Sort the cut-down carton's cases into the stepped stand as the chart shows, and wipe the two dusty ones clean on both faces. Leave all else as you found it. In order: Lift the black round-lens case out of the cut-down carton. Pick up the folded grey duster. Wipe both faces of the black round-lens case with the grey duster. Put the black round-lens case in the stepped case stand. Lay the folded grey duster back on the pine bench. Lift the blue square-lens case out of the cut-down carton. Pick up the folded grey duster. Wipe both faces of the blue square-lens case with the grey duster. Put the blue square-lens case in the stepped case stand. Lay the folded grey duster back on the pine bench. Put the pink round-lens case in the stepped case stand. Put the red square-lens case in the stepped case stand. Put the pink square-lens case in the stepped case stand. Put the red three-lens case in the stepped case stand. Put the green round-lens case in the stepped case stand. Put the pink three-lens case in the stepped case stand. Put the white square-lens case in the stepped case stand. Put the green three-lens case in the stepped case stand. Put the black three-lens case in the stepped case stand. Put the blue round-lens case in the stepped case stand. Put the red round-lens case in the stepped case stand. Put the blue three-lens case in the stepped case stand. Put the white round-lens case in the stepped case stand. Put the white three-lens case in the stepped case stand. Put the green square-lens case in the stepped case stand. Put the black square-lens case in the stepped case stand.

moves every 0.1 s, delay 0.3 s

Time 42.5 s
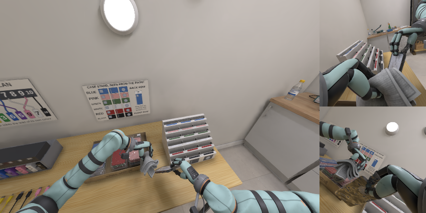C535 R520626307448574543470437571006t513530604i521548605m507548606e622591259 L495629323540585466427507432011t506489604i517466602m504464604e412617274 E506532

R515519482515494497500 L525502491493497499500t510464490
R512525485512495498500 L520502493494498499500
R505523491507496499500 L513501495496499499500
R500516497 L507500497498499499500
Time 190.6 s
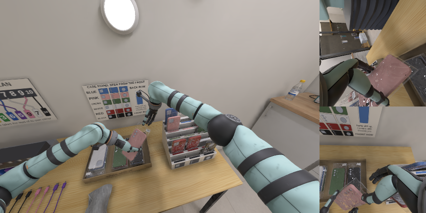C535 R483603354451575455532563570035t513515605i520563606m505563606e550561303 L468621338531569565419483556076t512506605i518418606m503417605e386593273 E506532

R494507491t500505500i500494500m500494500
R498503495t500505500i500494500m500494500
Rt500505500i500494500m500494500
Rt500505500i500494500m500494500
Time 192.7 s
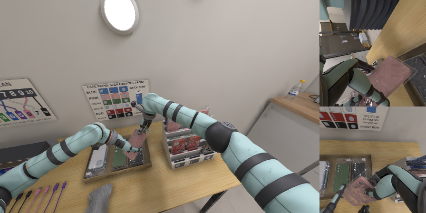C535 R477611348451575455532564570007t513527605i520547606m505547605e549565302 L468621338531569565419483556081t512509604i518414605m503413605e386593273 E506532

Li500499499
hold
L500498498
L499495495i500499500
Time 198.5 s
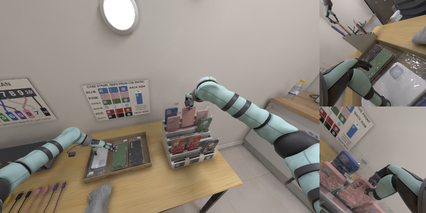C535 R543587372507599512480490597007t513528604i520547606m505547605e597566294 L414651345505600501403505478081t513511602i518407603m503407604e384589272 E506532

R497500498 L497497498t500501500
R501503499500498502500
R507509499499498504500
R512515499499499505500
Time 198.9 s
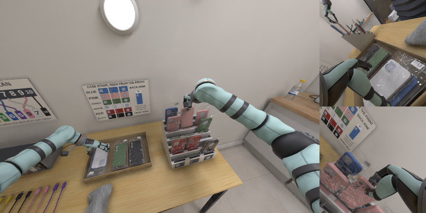C535 R541588372506599513477489597006t513528604i520547606m505547605e597567295 L409649344502600500403502478081t513513602i518407603m503407604e382586272 E506532

R513519499499500505500
R511518499499500505500
R507514499
R503509499500500501500
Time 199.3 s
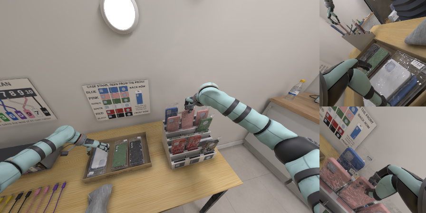C535 R544595372500599511476489597006t513528604i520547606m505547605e600571292 L409649344502600500403502478081t513514602i518407603m503407604e382586271 E506532

hold
hold
hold
hold
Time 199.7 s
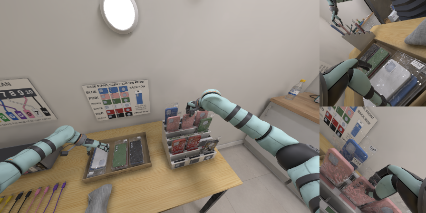C535 R546600372497599511477489597006t513528604i520547606m505547605e601575290 L409649344502600500403502478081t513514602i518407603m503407604e382586271 E506532

hold
L503503498t500497501i500503501m500504501
L505509498501500500500t500495501m500502500
L504512499t500491503i500505502m500503501
L502512499t500499500i500499500m501500500
L501508499500500501500t500498500i500502500m500501500
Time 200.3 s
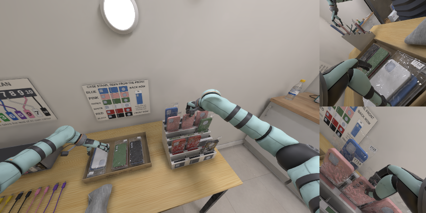C535 R546600372497599511477489597006t513528604i520547606m505547605e601574290 L410651344502600500403502478081t513513602i518409603m503408604e383588271 E506532

L501504499t500494501i500505501m500503500
Lt500492502i500506502m500504501
Lt500501501i500500501m500502501
Lt500506499i500497500m500498501
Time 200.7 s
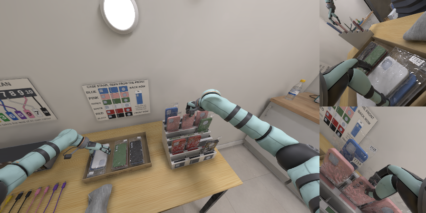C535 R546600372497599511477489597006t513528604i520547606m505547605e601574290 L410656344502600501403502478081t513508604i518410604m504410604e384590272 E506532

Li500497499
Lt500504499
Lt500501500
Rt501506499i500496499m500497499 Lt500495502i500506501m500506500
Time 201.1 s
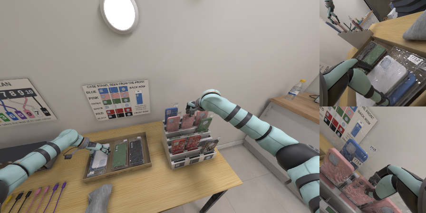C535 R546600372497599511477489597006t513528604i520547606m505547605e601574291 L410656344502600501402502478081t513509604i518412605m503411605e384590272 E506532

Rt500501500i500499500m500499500 Lt500489502i500511501m500512500
Rt500499500i500501500m500501500 Lt500489501i500507500
Rt500499500i499502500m500502500 Lt500497501i500497499m500497500
Rt500499500i500503500m500503500 Lt500493503i500498500m500496500
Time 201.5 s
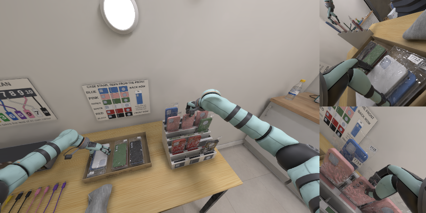C535 R546600372497599511477489597007t513527604i520547606m506547605e601574290 L410656344502600501403502478081t513510604i518416606m503413606e384590272 E506532

Rt500498500i500503500m500503500 Lt500492503i500502501m500499500
Rt500492500i500510500m500510500 Lt500496501
Rt500487500i500515500m500514500 Lt500495501i500506501m500504500
Rt500485500i500517500m500516500 Lt500494501
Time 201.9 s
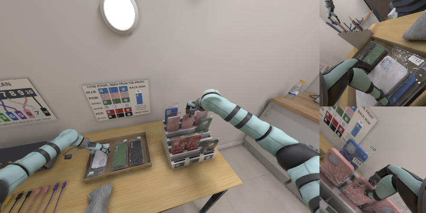C535 R546600372497599511477489597012t513525605i520549606m506550606e601574291 L410656344502600501403502478079t513506604i518415605m503414605e384590272 E506532

Rt500491500 Lm500504500
Lt501492501i500505501
hold
Lt500490502
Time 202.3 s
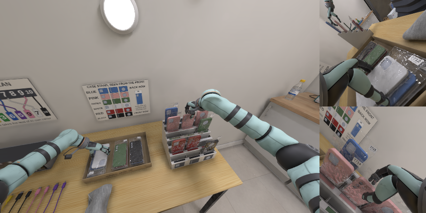C535 R546600372497599511477489597041t513512605i520566606m506565606e601574291 L410656344502600501403502478078t513507604i518416605m503416605e384590272 E506532

Lt500489502i500506501m500504500
Lt500488502i500507501m500505500
R501497499 Lt500487502i500508501
R500495499
R500494499
R501490499
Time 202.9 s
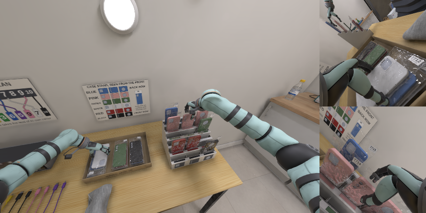C535 R546600372497599511477489597047t512510605i520569606m506568606e601574291 L410656344501600501403501478076t513506604i518417605m503416605e384590272 E506532

R501481499
R500472498
R500463498
R497461499498501502500
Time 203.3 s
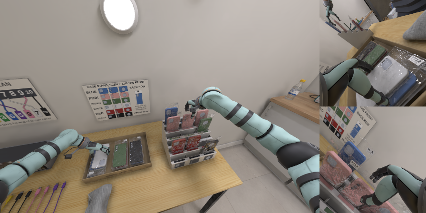C535 R546596372497599511477489597047t512510605i520569606m506568606e601573291 L410656344501600501403501478076t513506604i518417605m503417605e384590272 E506532

R491465499495504505500 L500497499
R484472499493507508500 L501493499
R479481499492509510500 L501487499
R477487499492510512500 L503481500501497498500
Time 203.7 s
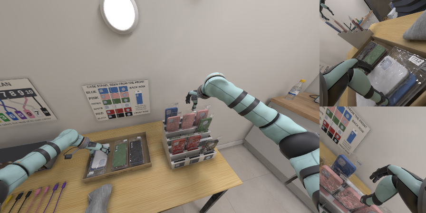C535 R543580372493600507480492598047t512510605i520569606m506568606e599563294 L410656344501600501403501478076t512505604i518417605m503417605e384590272 E506532

R478489498492510512500 L507476502502492496500
R479489498491510511500 L510474505503488495500
R478490498491510512500 L512475507504485494500
R477492499492509512500 L512477507504483493500e492491490
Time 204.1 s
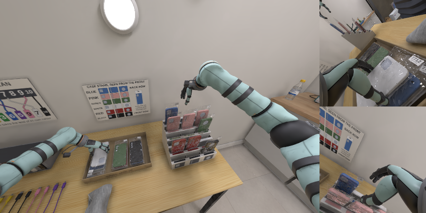C535 R533574372477597497495502600047t512510605i520569606m506568606e592557298 L412649345504600502404505472076t513505604i518417605m503417605e382587270 E506532

R478494499492509511500 L513477507504483493500
R478496498491510511500 L513477508505483493500
R478500498491510512500 L513477508505483493500
R478502498492510512500 L513477507504483493500
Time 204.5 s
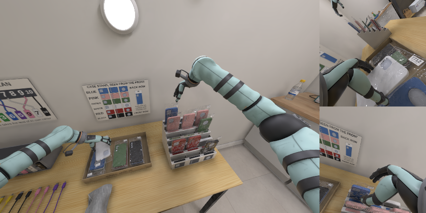C535 R522570372460591488508516598047t512510605i520569606m506568606e584555301 L417639349512599510415515450076t513505604i518417605m503417605e378583265 E506532

R478504498491510512500 L514478507504483494500
R478506498491510511500 L513478507505483494500
R478508498492510511500 L513478507505483493500
R477510498492510512500 L514478507504483493500e498486503
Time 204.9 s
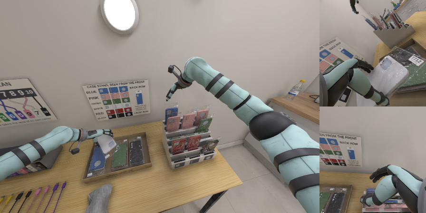C535 R511571371442580483518533593047t512510605i520569606m506568606e578555303 L423629353517596521433527431076t513505604i518417605m503417605e375577262 E506532

R477511498491509512500 L515477507504484493500t501488502i499508502e501505499
R478513498491509512500 L515477507505484493500
R478515497492510512500 L515477507505483494500
R477517497492510511500 L513477508505482494500
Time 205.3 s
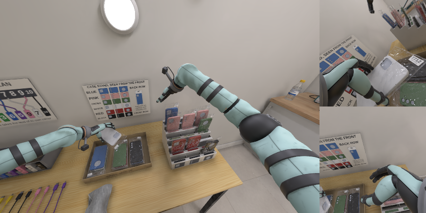C535 R500576371426566483524549584047t512510605i520569606m506568606e572559303 L429620357520593532455538419076t513505604i518417605m503417605e374573262 E506532

R477518497491510511500 L513477508505482494500
R478518497491510512500 L513478508505482494500
R478518497491510512500 L513478508505482494500
R478517497492509511500 L514478508505483494500
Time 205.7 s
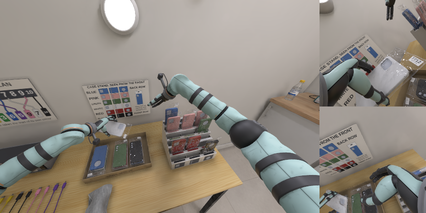C535 R489584371414550487526564572047t513510605i520569606m506568606e567566303 L435611362520588543482547413076t513505605i518417606m503417605e380590262 E506532

R480515497493509510500 L514479507504485494500
R485511498494507508500 L511483505503488496500
R491507498496504505500 L508489503502491497500
R495503497498502503500 L505494501
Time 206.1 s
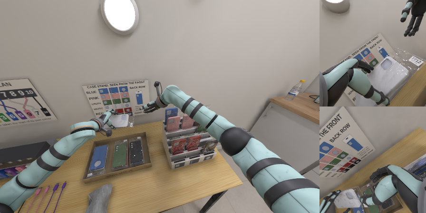C535 R478591371406533495524577559047t513510605i520569606m506568606e562572302 L440601366516583554509553416076t513505605i517417606m503417605e391604267 E506532

R499500498 L502496499501498500500
hold
hold
hold
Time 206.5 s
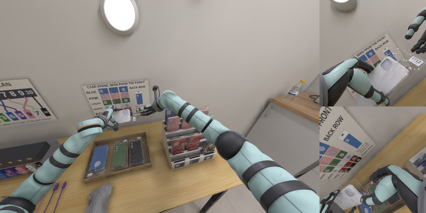C535 R475594370404528497522581555047t513510605i520569606m506568606e560574301 L441599367514581557518554418076t513505605i517417606m503417605e396607270 E506532

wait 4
R498500499501500501500t500507500i500496500m500494500 Lt499488502i500507501
R494502500503499502500
R485504500503498503500i500495500m500494500
R477506498502498502500t500505500i500494500m500494500
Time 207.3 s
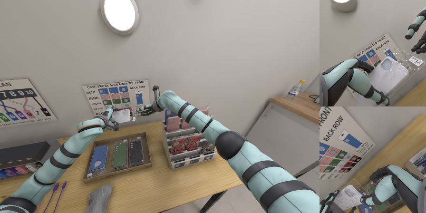C535 R475594371404528497522580555046t513510605i520569606m506568606e559575301 L441599367513581557518554418076t513505605i518417606m503417605e396607270 E506532

R474505497502499501500t500504500i500493500m500494500
R473503496t500504500i500493500m500494500
R479502495t500505500i500493500m500494500
R487501496500500500500t500505500i500493500m500494500
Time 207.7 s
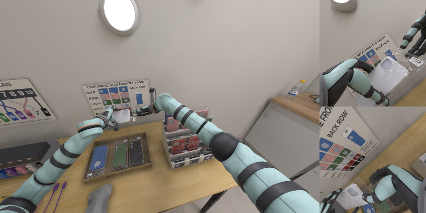C535 R467596371403525496518579559031t513517605i520562606m506560606e551575300 L441599367513581557518554418076t512505605i518417606m503417605e396607270 E506532

R494500498t500505499i500492499m500494499
Rt500505499i500492499m500494499
Rt500504500i500493500m500494500
Rt500503500i500495500m500495500
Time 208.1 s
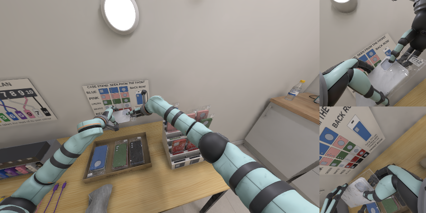C535 R459598370403524495517579559018t513523605i520553606m506553606e544573299 L442599367513581557518554418076t512505605i518417606m503417605e397607270 E506532

Rt500498500i500499499m500495500
Rt500503499i500497499m500499499
Rt501509498i499496499m499498499
Rt501514496i499494498m499497497
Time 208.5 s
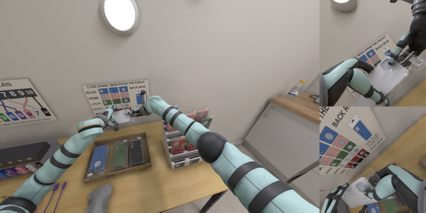C535 R459598370403524496517579559009t513525605i520547606m506546606e544573299 L441599367513581557518554418076t512505605i518417606m503417605e397607270 E506532

Rt501514496i498493497m499495497 Lt501488502m500505501
Rm500494497
Lt501491502i500505501m500504501
Ri499493498 Lt500497501i500502501m500501500
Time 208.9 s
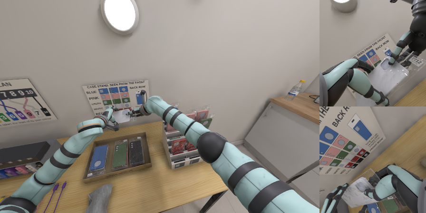C535 R459598370403525496517579559007t513526604i520546606m505546605e544573299 L441599367513581557518554418076t512505605i518417606m503417605e397607270 E506532

Lt499500500i500499500m500499499
Lt500501500i500499500m500498500
Lt500501500i500498500m500498500
Lt500502499i500498499m500497500
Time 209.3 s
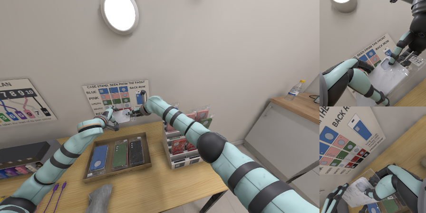C535 R459598370403525496517579559007t513527604i520546606m506546605e544573299 L441599367513581557518554418077t512506604i518417606m503417606e397607270 E506532

Lt500504499i500497499m500496500
hold
Lt500502500i500496499m500497500
Li500496499
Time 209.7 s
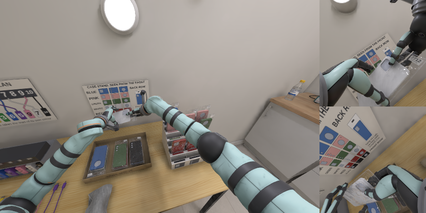C535 R459598370403525496517579559007t513526604i520545606m506546605e544573299 L441599367513581557518554418080t512508604i518416606m503414605e397607270 E506532

Lt501500500
hold
L501497498
L501494495
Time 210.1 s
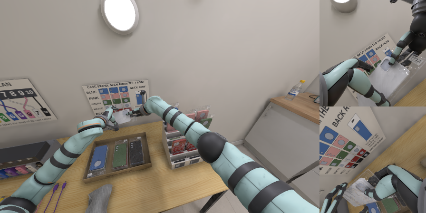C535 R458598370403525496517579559007t513526604i520545606m506546605e544573299 L441599367513581557518554418081t512511603i518412605m503410605e397607270 E506532

L500488491
R504496497501499499500 L498478485
R507495496503498497500 L496470479500501500500
R512493494505495494500 L495466474499503501500
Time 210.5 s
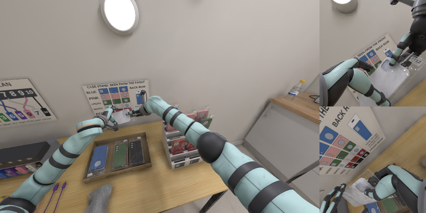C535 R458598370403525496517579559007t513526604i520545606m506546605e544573299 L441596365513581557518554418081t513511603i518412605m503410605e396607270 E506532

R517491493506493491500 L495469472499505502500
R521490492507492489500e519491506 L497489479498510504500
R522489492509491488500 L498511489496514506500
R522488492509491487500 L499522495496516506500
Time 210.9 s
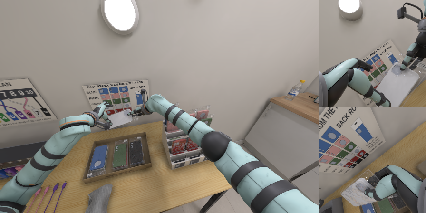C535 R463596368406534491520573565007t513526604i520545606m506546605e549573301 L439583355515582556514554417081t513511603i518412605m503410605e390601268 E506532

R522488491509491487500 L500526498496516506500
R522489491509490487500 L501527498496516506500
R522489492508490487500 L501527498495517506500
R522490491508490487500 L501527498496517506500
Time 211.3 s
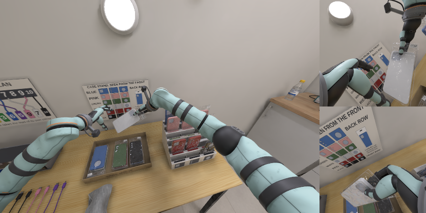C535 R473593365416553486524558578007t513526604i520545606m506546605e559569303 L438592352519586547489549414081t513511603i518412605m503410605e383597260 E506532

R522491491509490487500 L501527497496516506500
R522491491509491487500t503513496i498493497m499495498 L500527497496516506500
R522492491508491487500 L501527498496516506500
R521494491508490487500 L501526498496516506500
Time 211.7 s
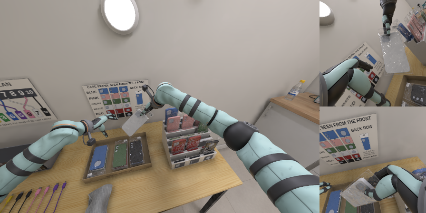C535 R483590362431571483522543588007t513526604i520545606m506546605e566565304 L438605351521591536463541417081t513511603i518412605m503410605e379591258 E506532

R521494491509490487500 L501526498496517507500
R521495490509491487500 L501527498496517507500
R521496490508491487500 L501527498496516506500
R521496491508491487500 L501527498496516506500
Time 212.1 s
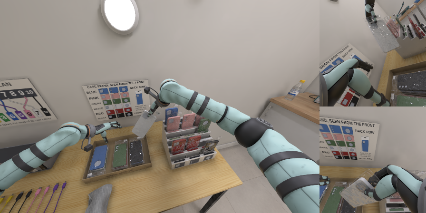C535 R492588358449585485516526595007t513526604i520545606m505546605e574561303 L438618351519595525440532427081t513511603i518412605m503410605e378587261 E506532

R521497491509491487500 L502526498496516507500
R521499490509490487500 L502526498496516507500
R522500490508490487500 L502527498496517507500
R522500490508491487500 L502527498496517507500
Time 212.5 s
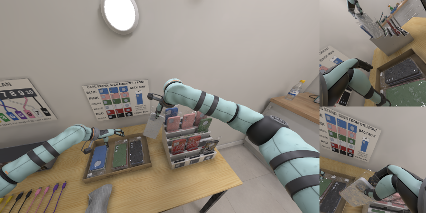C535 R502587355469595492506510599007t513526604i520545605m505546605e581558302 L438631350515598515421521443081t513511603i518412605m503410605e381590266 E506532

R521501490508491487500 L502526498496516506500
R521501490508491487500 L501524498496514506500
R521501490509491487500 L501521498497512506500
R519500490508492488500 L501515498498509504500
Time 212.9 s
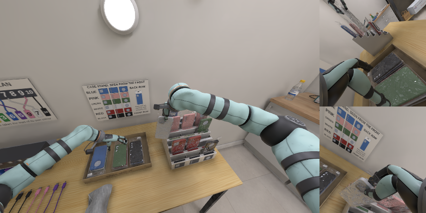C535 R512588351489599502492497600007t513526604i520545605m505546605e588557300 L439644349508600505407509464081t513511603i518412605m503410605e387594273 E506532

R517500491507493490500 L501508498499506503500
R513500493505495493500
R508500496502497495500 L501499499
R503499498 L501499499
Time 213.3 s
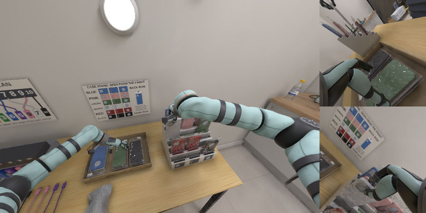C535 R520589348506599515478487597007t513526604i520545605m505546605e595557297 L438652349502600501402502478081t513511603i518412605m503410605e392596278 E506532

hold
R501498499
Rt501514496
R501499498
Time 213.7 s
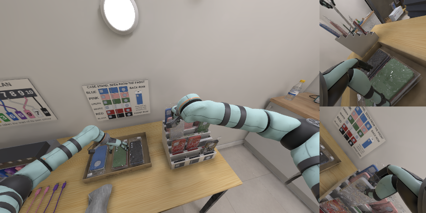C535 R522589347510598517475486596007t513526604i520545605m505546605e596556296 L438653349502600501402502478081t513511603i518412605m503410605e392596278 E506532

R501502499
R500506500499501499500 L501500499
R500514501498501498500 L500501499
R500520502498501498500 L500502499
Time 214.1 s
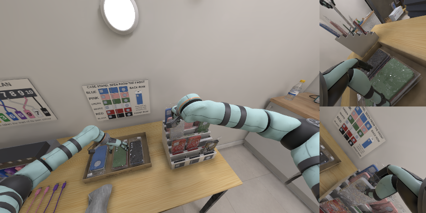C535 R522590347510598517475486596006t513527604i520545605m505546605e596557296 L438653349502600501402502478081t513511603i518412605m503410605e392596278 E506532

R500520502 L501504499499499500500
R500516503500502500500 L501505499
R500510504501504500500 L501504499
R500504504501505500500 L501504499
